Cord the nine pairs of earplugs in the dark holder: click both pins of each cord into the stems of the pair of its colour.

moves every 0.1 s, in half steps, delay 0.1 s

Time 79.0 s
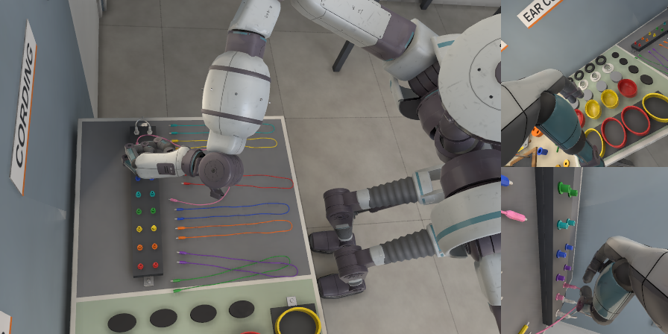C562 R479749386467552579407496464000t524544634i527573636m509554590e544661449 L593705237500600500599500511119t521514652i530370654m506370654e696727210

R521502473457562488500
R522502474454566493500
R527502475452568499500e491530492
R528502476451568505500e498502492
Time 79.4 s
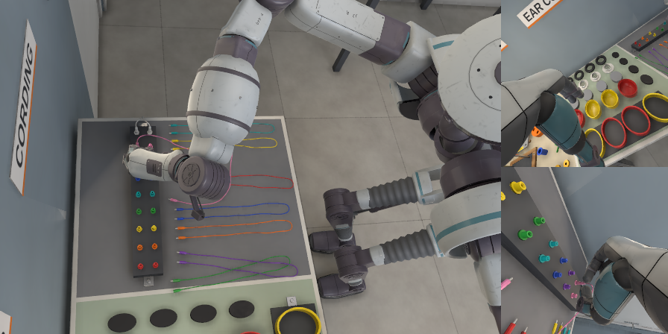C562 R485751380505577563401497511000t524544634i527573636m508554592e542669446 L592705237500600500599500511119t521514652i530370654m506370654e696727210

R530500477453568512500e503478488
R531500475454568518500e506478499
R534504475456568523500e506478502
R534506475459568528500e503494507
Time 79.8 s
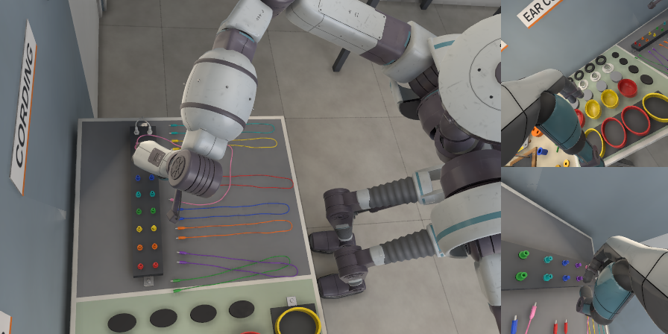C562 R493752373517595528418498557000t524544634i527573636m508554592e543665446 L593705237500600500599500511119t521514652i530370654m506370654e696728210

R535502473463568533500e502494501
R538508472468568537500e502486489
R536508471473568540500e501484474
R537512470479568542500
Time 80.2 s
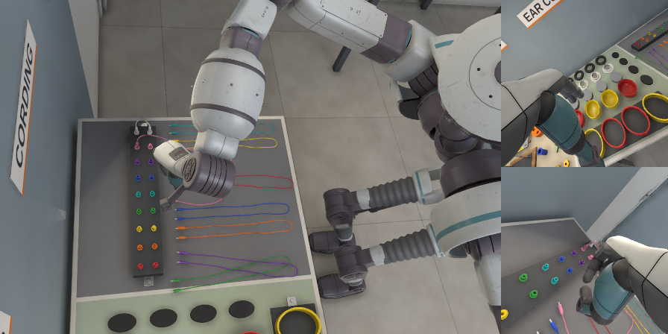C562 R499753366497600500456499590000t524544634i527573636m508554592e543663445 L593705237500600500599500511119t521514652i530370654m506370654e696727210

R536514468485564543500e495496446
R532516471489560541500e499482430
R528518473495552535500e497492428
R523516477500542529500e496506435
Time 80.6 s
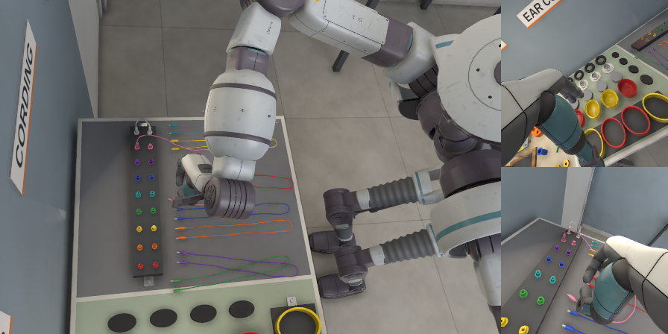C562 R505756360467594499497500600000t524544634i527573636m508554592e542661432 L593705237500600500599500511119t521514652i530370654m506370654e696727210

R516522484501528520500
R508526491501518513500
R502518497
hold
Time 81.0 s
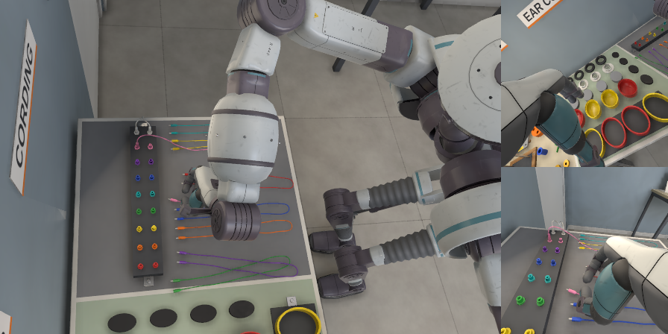C562 R507761358458590505512500599000t524544634i527573636m508554592e541665425 L592705237500600500599500511119t521514652i530370654m506370654e696728210

hold
hold
R491502499500504500500i499501499
R481504499500508500500t500499499
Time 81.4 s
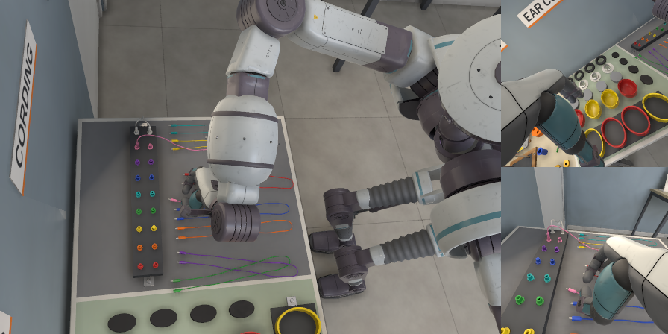C562 R506761358458590506513500599000t524544634i527573636m508554592e541665425 L593705237500600500599500511119t521514652i530370654m506370654e696728210

R476512500500510500500
R476516503500508500500t500499500i500501500
R484524502t500499500
R493526500500502500500
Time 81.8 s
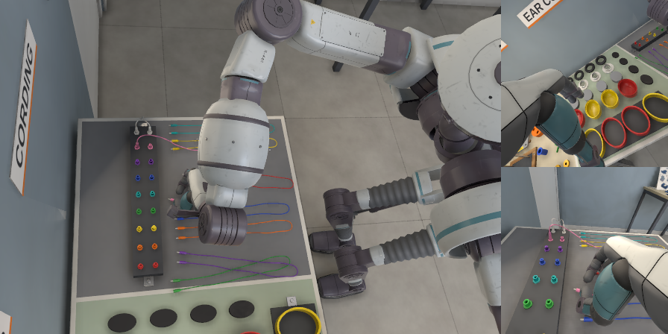C562 R502764358458591508519500598001t524543633i527574635m508555593e541668423 L592705237500600500599500511119t521514652i530370654m506370654e696728210

R498522499
R500516500t500502500i500498500
R502512501t500505500i500495500
hold
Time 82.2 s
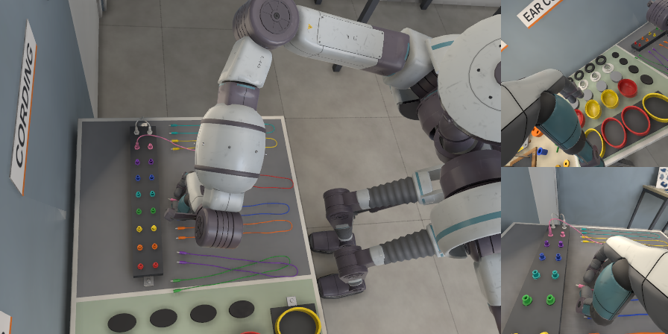C562 R502767358458591508519500598000t525545633i527572635m508554593e540671423 L593705237500600500599500511119t521514652i530370654m506370654e696728210

R500506500t499503501i500495500
Rt499502501i501495500
Rt498502501i500498500
Rt499499500i500498499
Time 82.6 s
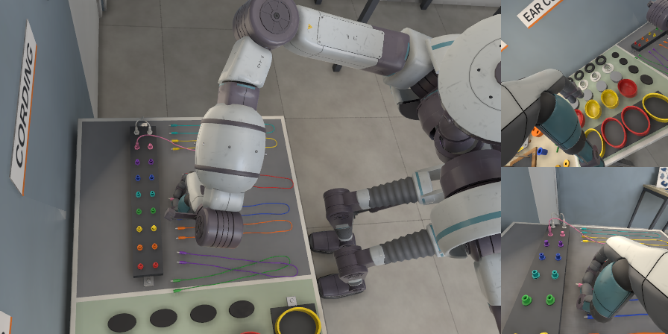C562 R502767358458591508519500598000t525548633i527569636m508554592e540671423 L593705237500600500599500511119t521514652i530370654m506370654e696728210

R500506500t499501498i500496497m501500497
Rt500503497i501494496m501500496
Ri501495497
Rt500505498i501494496m500500496
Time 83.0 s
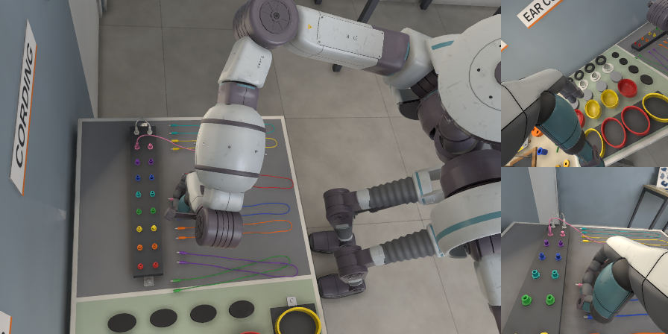C562 R501768358458591508519500598000t525548632i527569636m509555589e540671423 L593705237500600500599500511119t521514652i530370654m506370654e696728210

R500494500t500506498i502492496m500500496
R500482500m500500496
R500464500499498497500t500505498i501493496m500500496
R499450502499494494500t500503499i500496497m500500496
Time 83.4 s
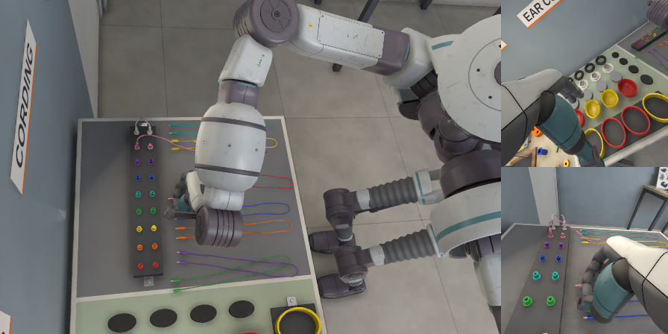C562 R502764358459591508519500598000t524548632i528568636m509555584e540669423 L592705237500600500599500511119t521514652i530370654m506370654e696728210

R496434507498482489500i500497498m500500496
R491424513499470480500t500502500i500498499
R486410517501458469500t500503499i500497499m500501497e520438559
R481400518502448461500i501496498e524438564
